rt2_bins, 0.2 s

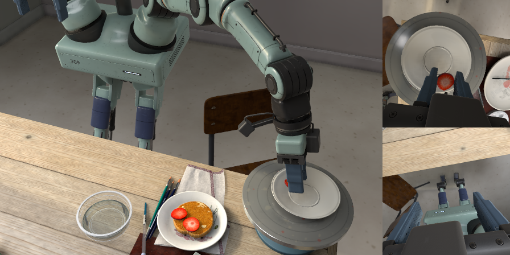R 297 10 360, 0 0 -100, 0 -100 0, 94. L 438 644 157, 15 26 -95, 99 -6 14, 32. Camera 985 597 746, -71 -23 -66, -31 95 0

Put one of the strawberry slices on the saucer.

0 128 128 128 128 128 128 0 128 129 128 128 128 128 170
